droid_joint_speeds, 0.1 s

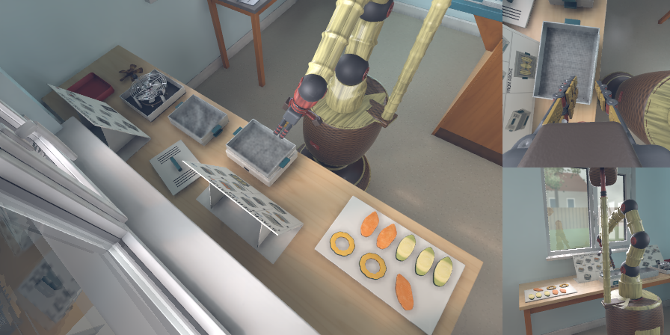R joints -15 -25 39 113 -27 56 103, 404 -7 928, 11 -36 -93, -95 -31 1, 39. Torso joints 55. Base. Camera 851 485 1780, -25 -45 -86, -76 64 -11

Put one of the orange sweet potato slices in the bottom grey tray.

[-0.38, -0.05, -0.14, -0.02, 0.28, -0.06, -0.72, 0.57, 0.000, 0.000, 0.000, 0.00]
